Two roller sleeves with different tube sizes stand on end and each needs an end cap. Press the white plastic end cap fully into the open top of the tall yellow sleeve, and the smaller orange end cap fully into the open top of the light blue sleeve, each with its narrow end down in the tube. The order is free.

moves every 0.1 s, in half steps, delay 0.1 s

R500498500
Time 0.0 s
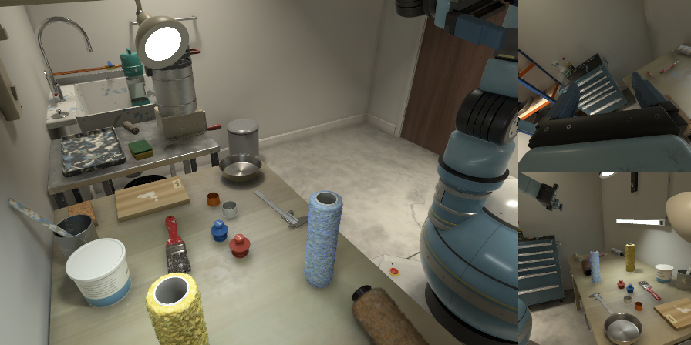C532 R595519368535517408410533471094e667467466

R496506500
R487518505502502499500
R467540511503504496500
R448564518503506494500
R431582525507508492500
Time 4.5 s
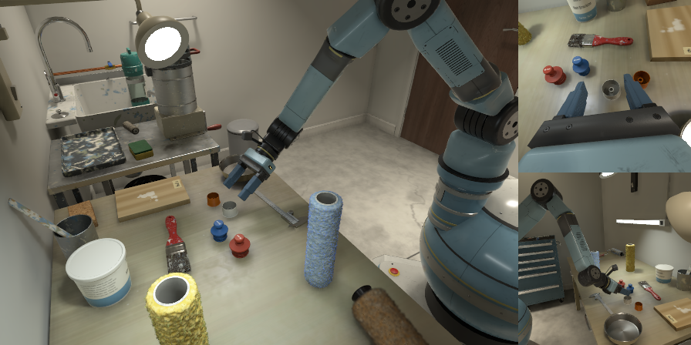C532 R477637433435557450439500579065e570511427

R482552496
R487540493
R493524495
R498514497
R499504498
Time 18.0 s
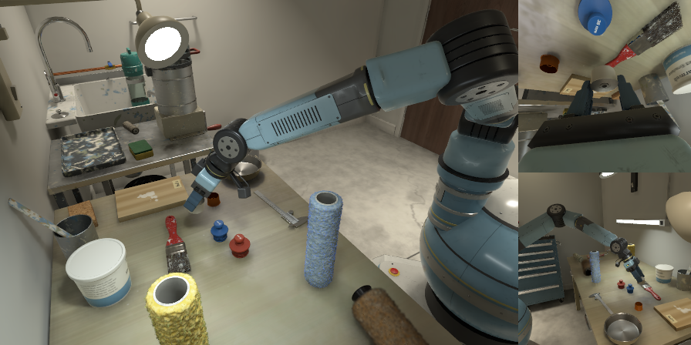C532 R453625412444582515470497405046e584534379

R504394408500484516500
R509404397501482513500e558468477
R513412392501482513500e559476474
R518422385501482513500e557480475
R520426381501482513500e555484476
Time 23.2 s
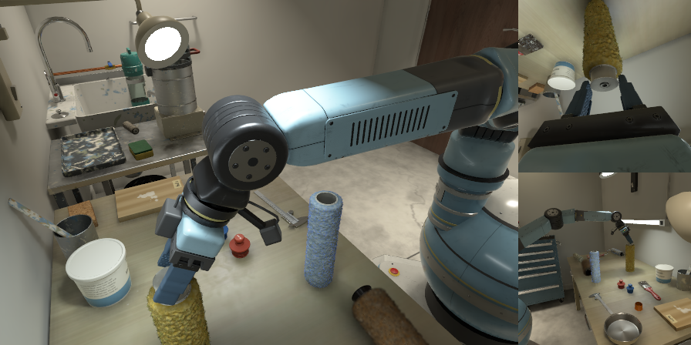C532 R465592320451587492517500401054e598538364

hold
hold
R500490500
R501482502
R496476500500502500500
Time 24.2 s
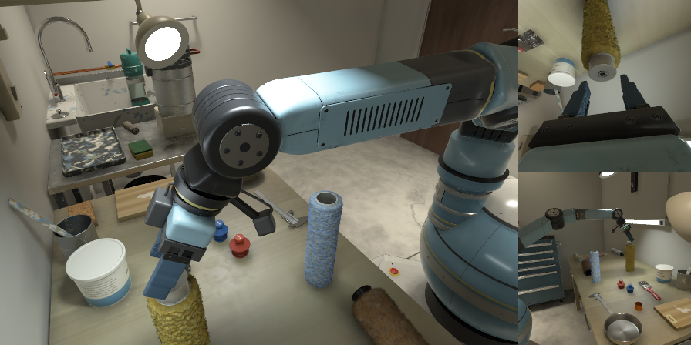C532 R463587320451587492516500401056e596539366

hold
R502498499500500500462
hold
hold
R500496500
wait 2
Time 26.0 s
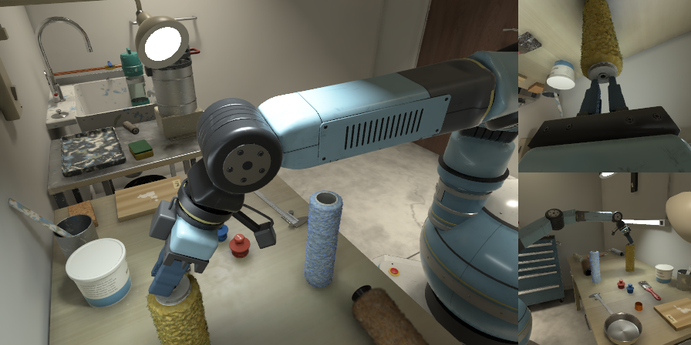C532 R464593320450586492516500401018e597540365

R500528500
R502530499
R500536500
R500540500
hold
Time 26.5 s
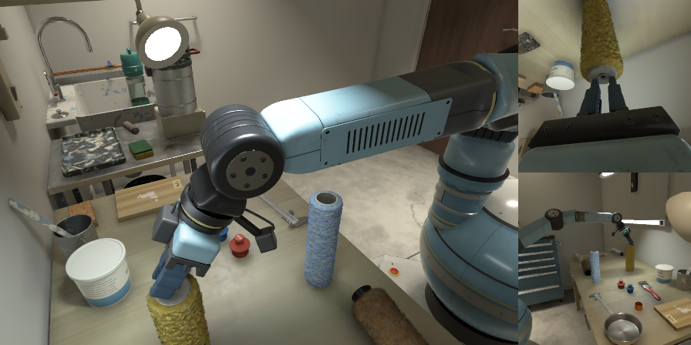C532 R463594320448585491517500401018e597540364

hold
hold
R500516500502500495540
R501492502500502496540e494504501
R504476519494514497540
R507464537487528498540
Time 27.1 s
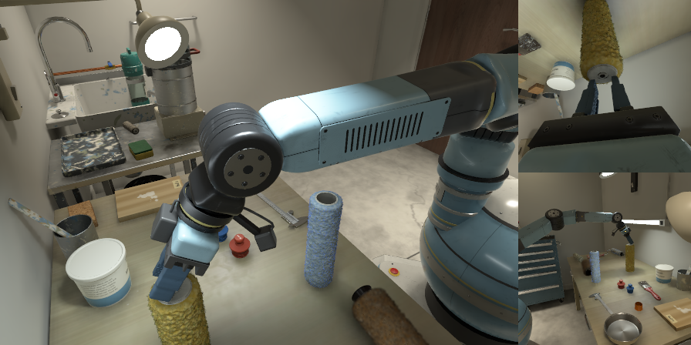C532 R464593321450586492515499401032e597540364

R508464560480546497500
R509474573474558499500
R508482580470562500500e533480493
R506492581469564501500e527488492
R505502579469564501500e522494490
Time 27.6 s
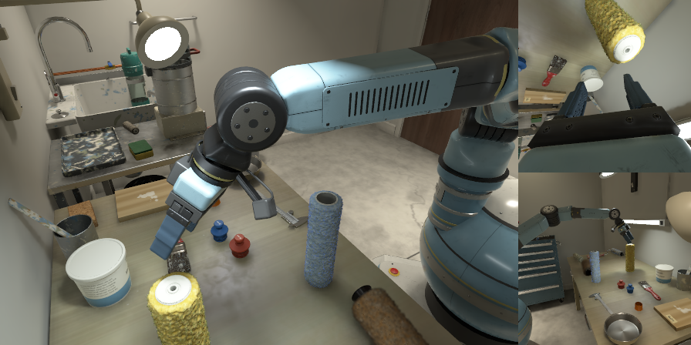C532 R465587338448585497469477408067e604533364

R502506581469564501500e516500491
R503510579469564501500e513504490
R501514580468564504500e510508490
R500518578467562507500e509510491
R501520580467562507500e504512491
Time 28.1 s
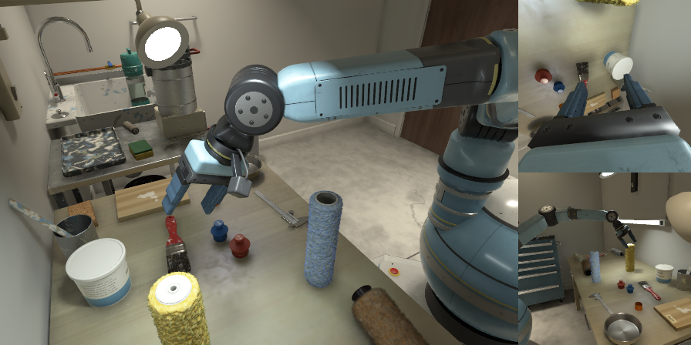C532 R466590360445584503426453452067e608533362

R500522582467560507500e502514492
R499526581466560510500
R498528583465560511500
R499530585463558512500
R497534589462558514500e488512500
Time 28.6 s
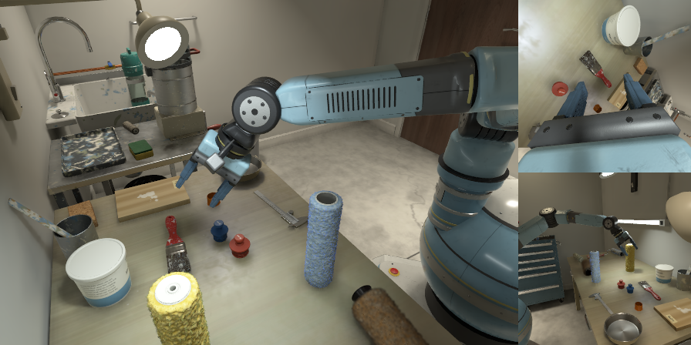C532 R465597382442581507420441515067e609536360

R497538589462556514500e485512502
R498540591460552515500e480502509
R498540595460550518500e475490521
R496544596458546519500e468482529
R496546596456542520500e460480536
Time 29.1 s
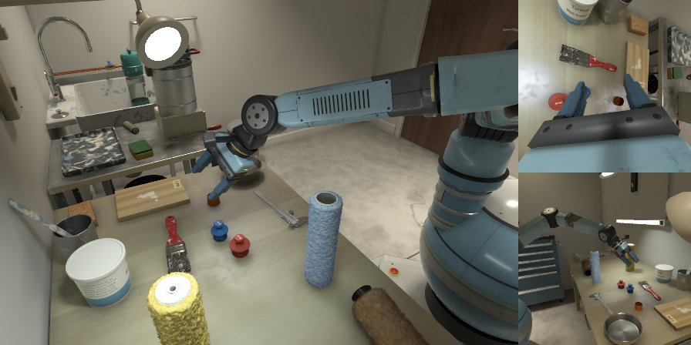C532 R464609406434575509450448570067e604536362

R499548597456536520500e454490537
R500550594455532518500e448512529
R498552595455528518500e439536523
R497554593455524518500e433548524
R499548585460520515500e436544529
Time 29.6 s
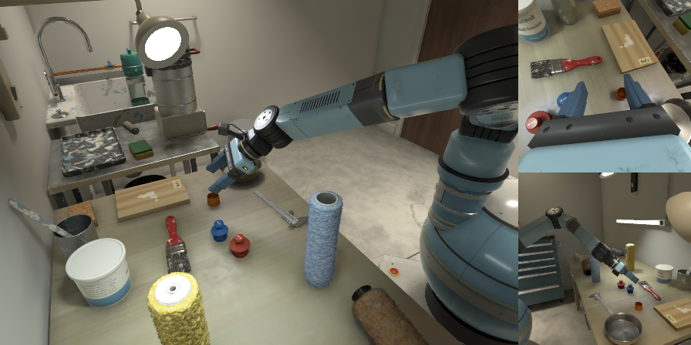C532 R464623432424565501483478596067e591537371

R502540570467514511500e444536531
R504528548477508508500
R503516530487504505500
R502508512
hold
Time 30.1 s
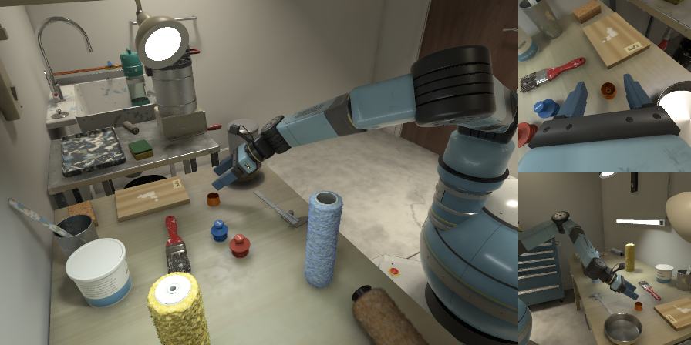C532 R464632446419558495493500600067e578545377

hold
hold
hold
R497512499500500500492
R492532498
R487550498e479548496
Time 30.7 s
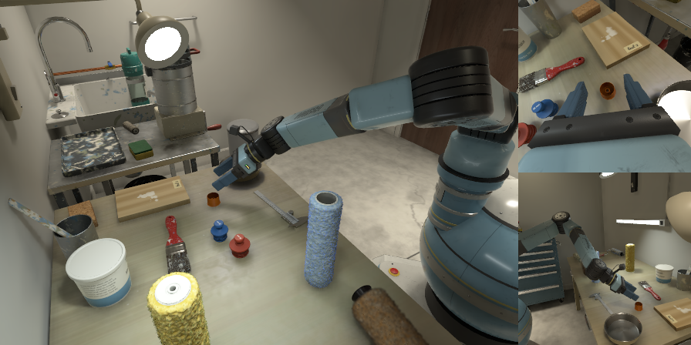C532 R464633446419558495493500600067e577546378

R483556498e477558497
R483552498e478552498
R488540500e484540500
R492526498
R495514498
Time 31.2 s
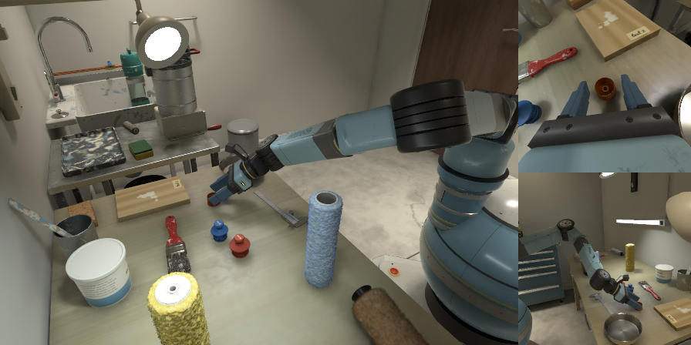C532 R459647446419558495493500600059e572558377

hold
hold
hold
R500498500500500500475
hold
hold
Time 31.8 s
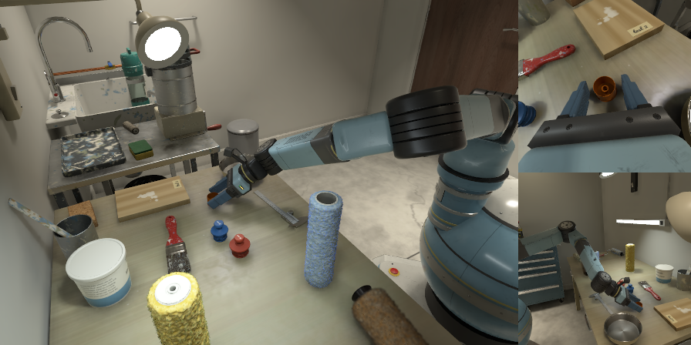C532 R459650446419558495493500600059e571560377

R502496499
hold
hold
hold
hold
R502496499500500496497
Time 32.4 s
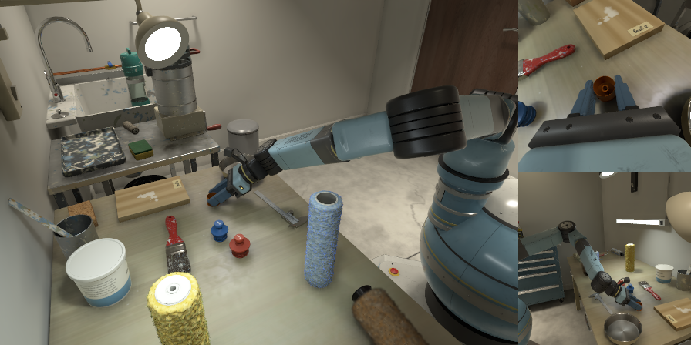C532 R459650446419558495493500600037e571560377

R503492501500500488500
R503490501502498478500
R506488499502494467500e489428550
R510488497503492457500e491434549
R512486498504492454500e490454540
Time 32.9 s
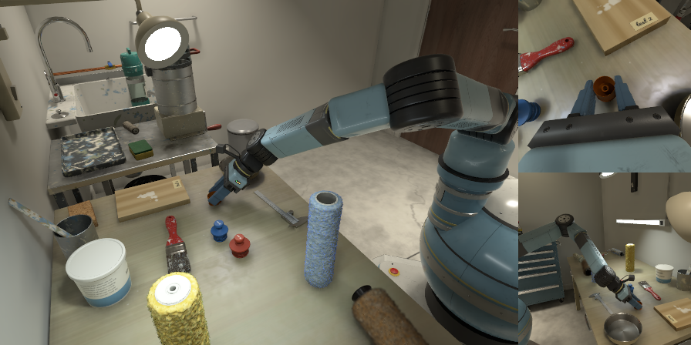C532 R459648445432573493490500600037e570550384

R515488498505492451500e488476532
R521492500507490448500e482500521
R524494498510490444500e477524513
R529496498512490436500e468546513
R533498498514488430500e459564521
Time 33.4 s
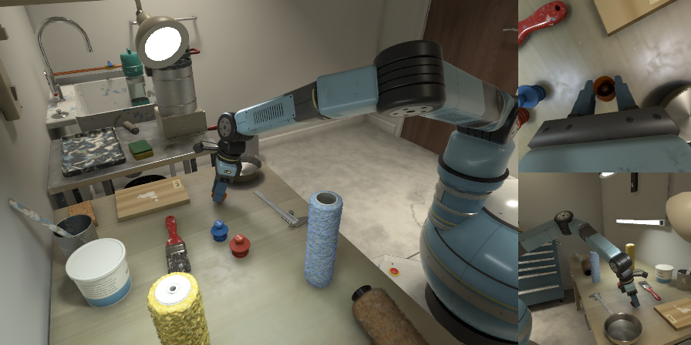C532 R464646445474596495482500598037e566545391

R535502497516488427500
R534506499517488428500
R530508500518490430500
R524510498517490436500
R517512497514490447500
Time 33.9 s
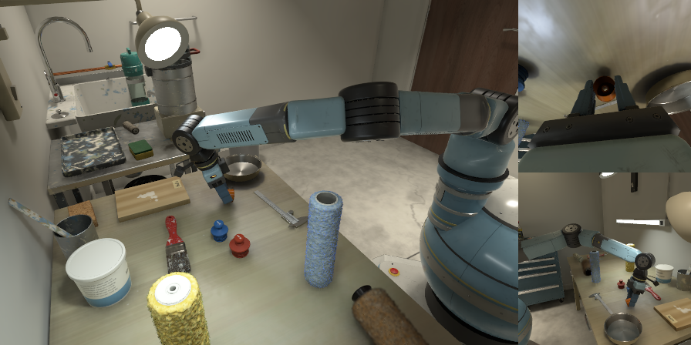C532 R472648445536592511473499596037e554564400

R512510500511492457500
R507506501507496471500
R504504500505498484500
hold
R502500499501500497500
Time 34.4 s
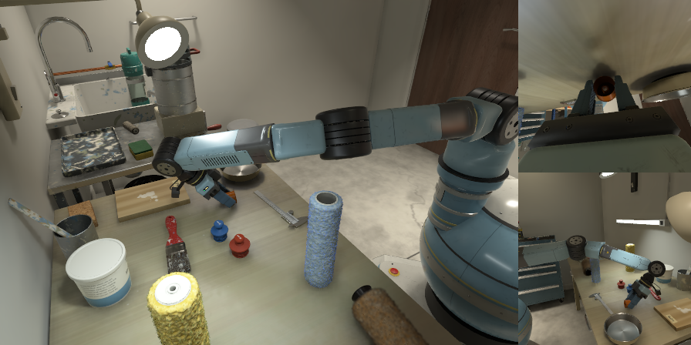C532 R474650445560577521467500595037e545580412

hold
hold
R502496499500500500512
hold
R500496500
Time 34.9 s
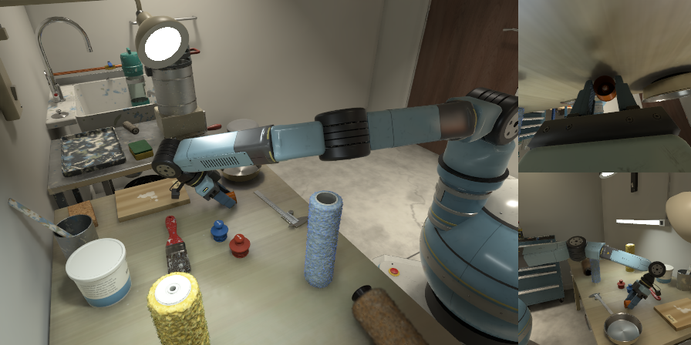C532 R474650444561577521468500595043e545581412

hold
R500496500499500503500
R502496499496500509500e511488478
R502496499493500520500
R502494499487500537500
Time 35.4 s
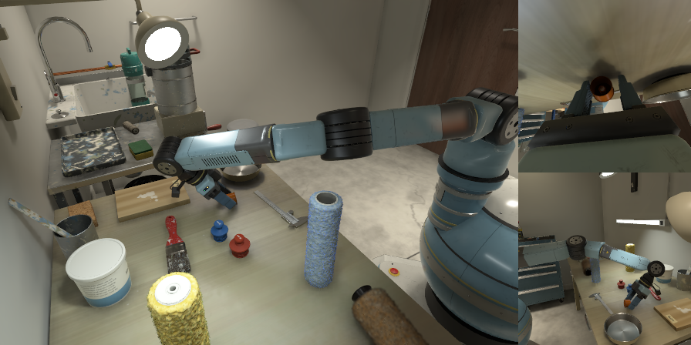C532 R474650445557580519468500595049e546580411

R502492499482500554500
R503492498478500563500
R504494500478500567500e564398439
R505494502478500567500e564400455
R505494502478500567500e556400478
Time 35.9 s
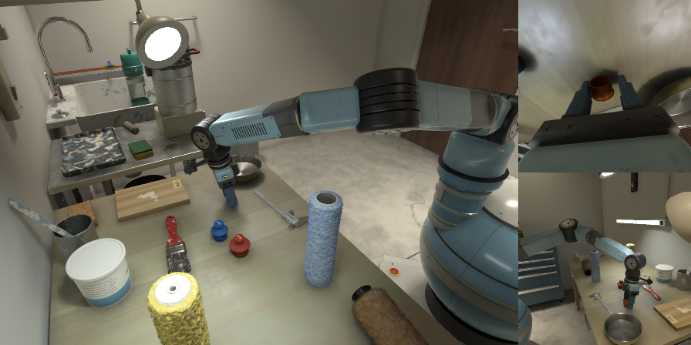C532 R474650444509600502467501595049e559557394

R506494503479500565500e545402502
R506496503481500561500e533410523
R506496503483500555500e519430530
R506498503483500551500e507444542
R504498500483500548500e497464540
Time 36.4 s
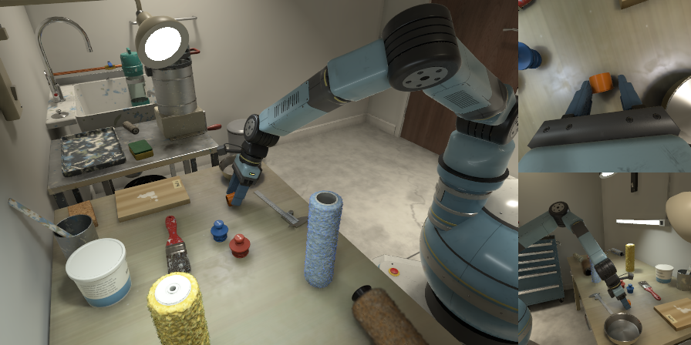C532 R476650445456588484467501594049e570533396

R501498502483502548500e490500515
R500498500485500543500e486530492
R498498501488500536500
R498496501492500527500
R498498501495500516500
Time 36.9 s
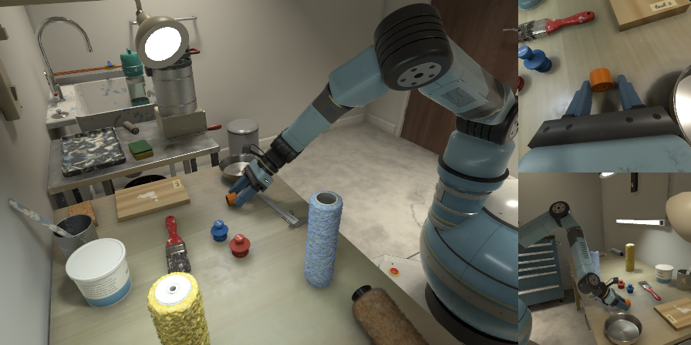C532 R476650445427563474467500595049e568533399

R498496501498500508500
hold
R502496499
hold
R502496499498500501486
hold
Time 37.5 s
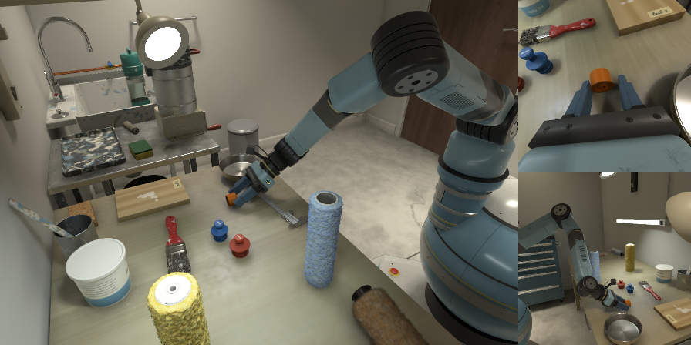C532 R476650445423558473467500594049e566536398

R500498500500500500500
hold
R502496499
R501482497505494502494
R503464494515488506500
R508440486526478510500e534480470
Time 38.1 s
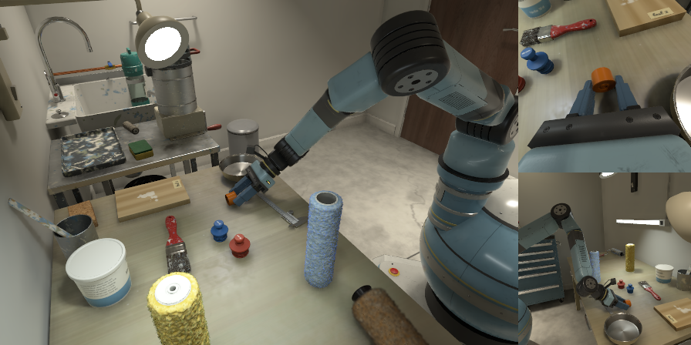C532 R476649445423558473466499594040e567535398

R512420477537466516500e546476456
R517412470546458520500e554478449
R523416464549456523500e558482444
R528422459552456524500e561490441
R529426458553456525500e563496440
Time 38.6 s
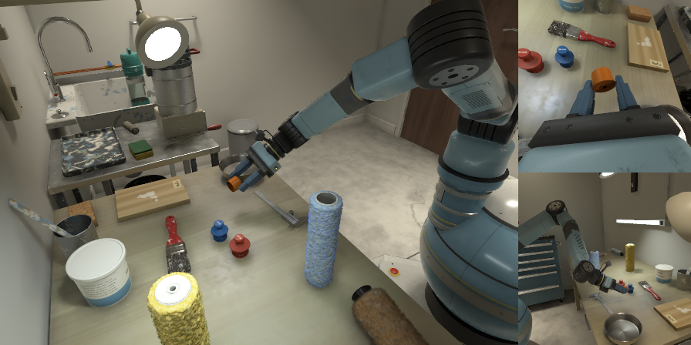C532 R480630439424557469442462572040e579529387

R532430455551454526500e563502440
R534432451551454526500e564506442
R536436450553456525500e565512441
R538438449553456525500e567518440
R540440448551456526500e568522441
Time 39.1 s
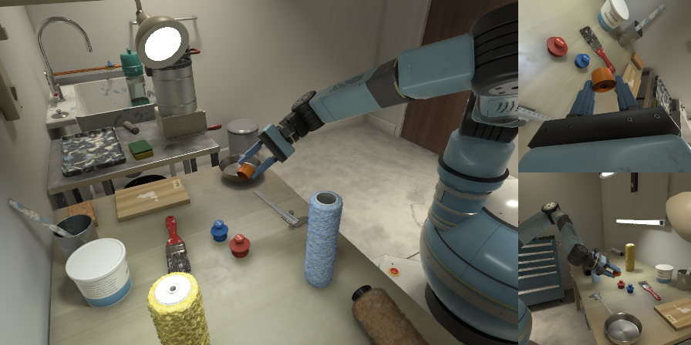C532 R489612426424555465437424516040e597530371

R540442445551456526500
R542444444552458528500
R545446441552458528500e576536444
R547448437553456525500e577542445
R550448438553458525500e577544450
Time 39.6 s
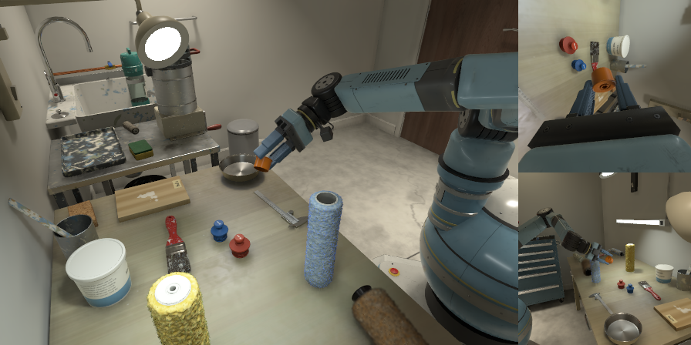C532 R500597412425555462463418455040e617537355

R551452435551458526500e579546453
R553456431552458528500e581552457
R555460430553458525500e583556460
R558462428553458525500e582560463
R559470426551458526500e583566468
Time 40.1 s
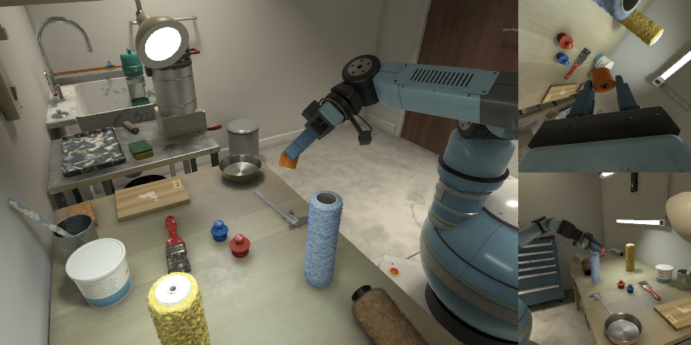C532 R514585394428556460507449414040e639550343

R561480425550458525500e581568473
R553492431544464521500e571566479
R546502442535470517500e557560484
R533510461524480510500
R520510478515488506500
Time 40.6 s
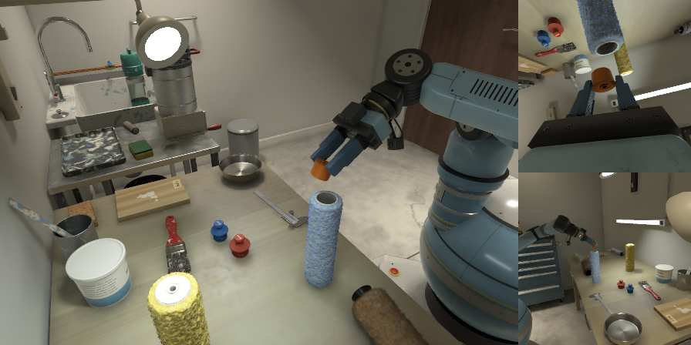C532 R529581376429558460545493411040e659567336

R509506491
hold
R500498500
hold
hold
hold
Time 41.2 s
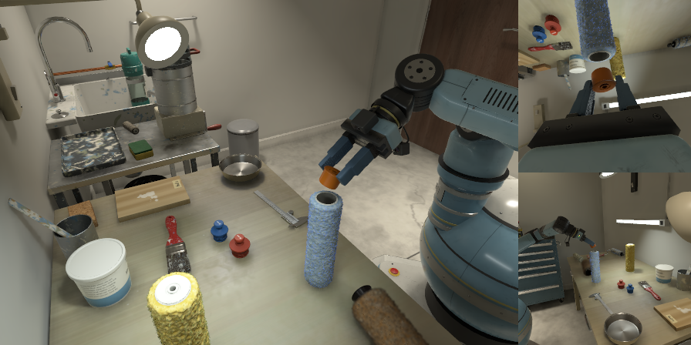C532 R531583372430559460549500413040e662571336

R497506499495496498500
R495514498490494494500
R493516499486494492500
R496516497487494493500
R497514499493496495500
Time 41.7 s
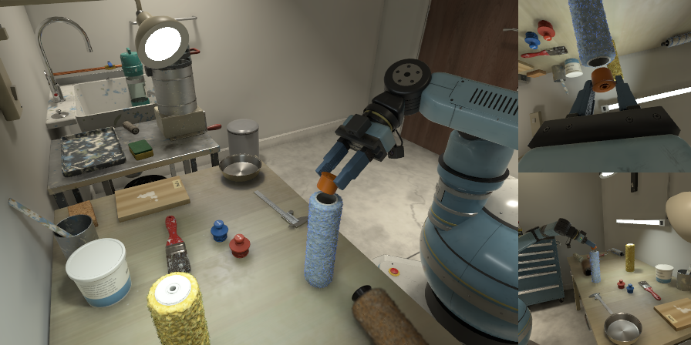C532 R530586372434559453552491415040e659567336

R500516500
R501512502
R503510501
R505506502501500497500
R505502502503500494500e497502499
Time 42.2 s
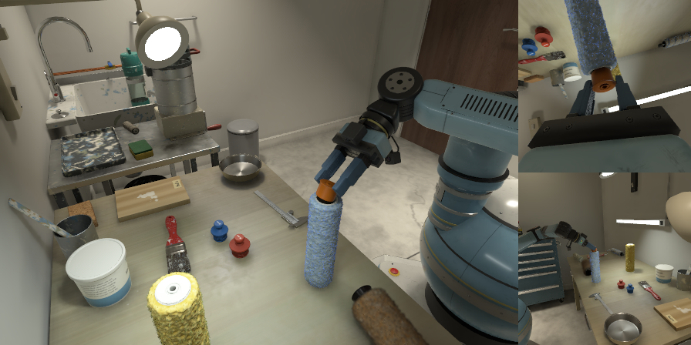C532 R530590372436559451553488416040e657567336

R505500502508500489500
R504500503510500485500
R503498501509500483500
R500500500509500483500
R499500498509500483500
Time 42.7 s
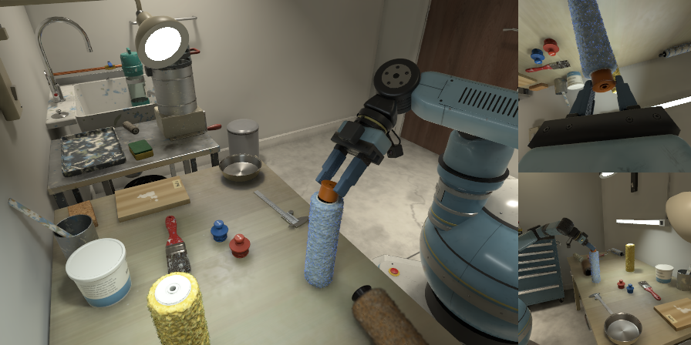C532 R531591373444570456552488415040e656565337

R496500497509500483500
R497500499510500485500
R497500499508500486500
R499500498507500487500
R499500498507500487500
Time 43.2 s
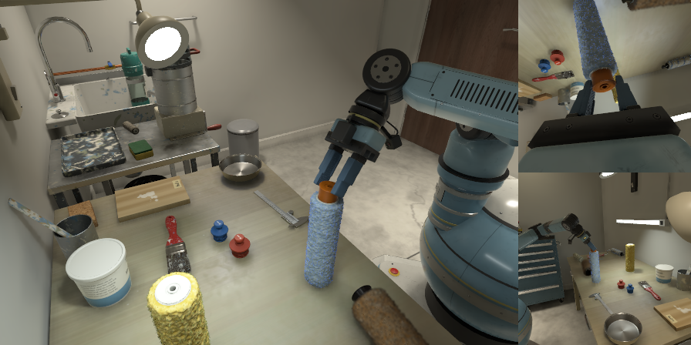C532 R530591372454580462550488414040e651561338

R499500498506500490500
R497500499503500494500
R497502499e492508498
R497504499
R499502498
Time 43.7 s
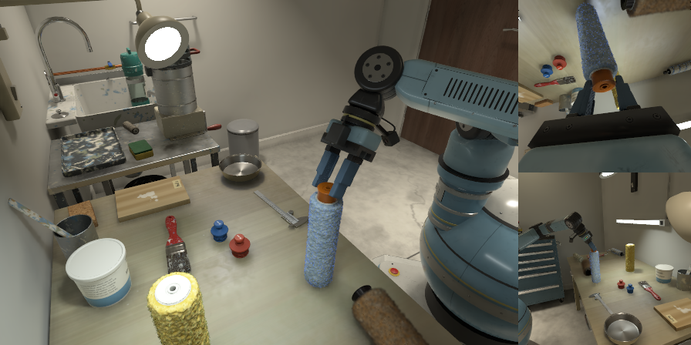C532 R530592372460584464549487414040e649560338

hold
hold
hold
R500498500500500500500
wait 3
R500498500500500500511
hold
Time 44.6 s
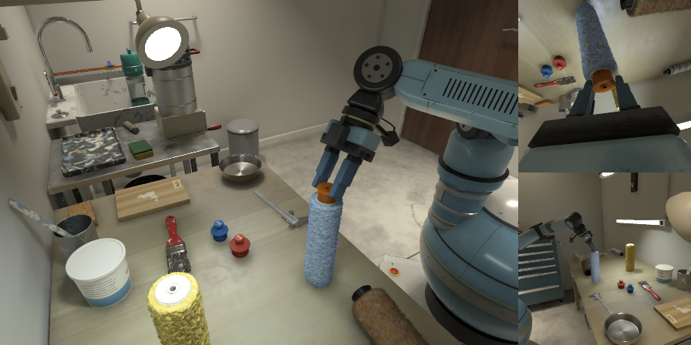C532 R529592372460584464549487414040e648560338

hold
hold
R503494501501500502500
R501486502507500505500
R498478501514500508500
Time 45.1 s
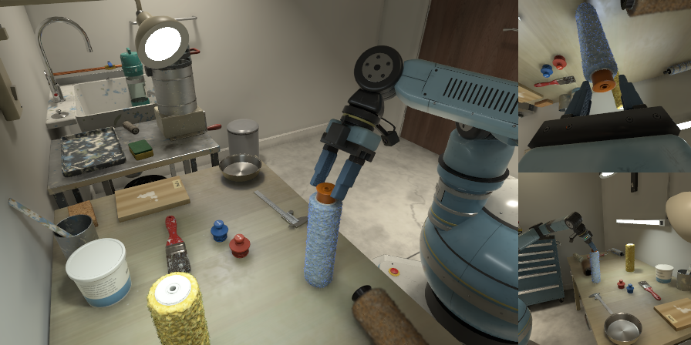C532 R529592372459584465549488414051e648560338

R491474496515500510500
R489476492514500508500
hold
R499494498
hold
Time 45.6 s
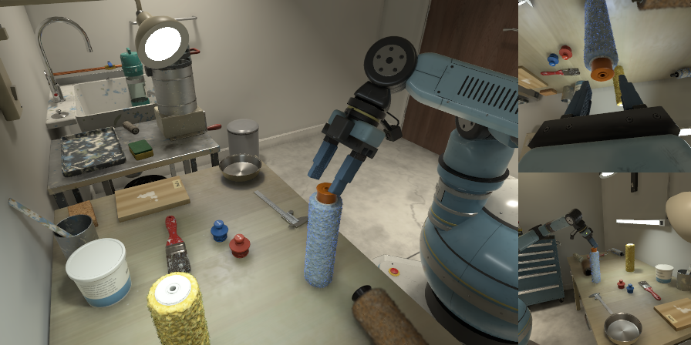C532 R528587371454585474550500413051e651564337

hold
R502498499500500500467
hold
hold
hold
hold
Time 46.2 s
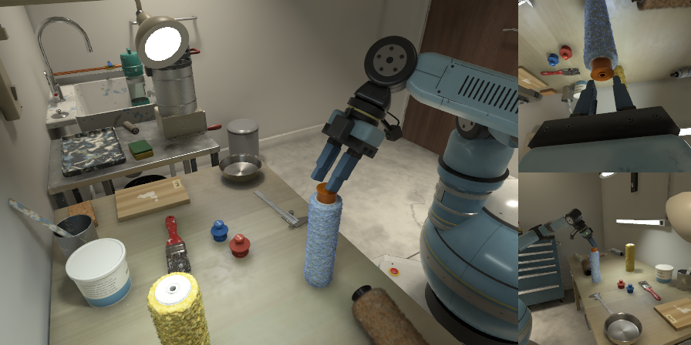C532 R528587371454585474550500413027e651564337

hold
R500500500
R500508500e496512497
R501514502e498516497
R501518502e499512498
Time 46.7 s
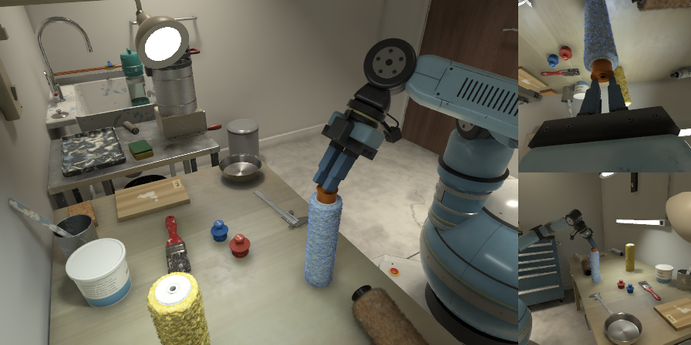C532 R528589371454585474550500413018e651565337

R500520500e501512497
R499522498e501514497
R500524500e501514497
R500524500e501516497
R500524500e499516498
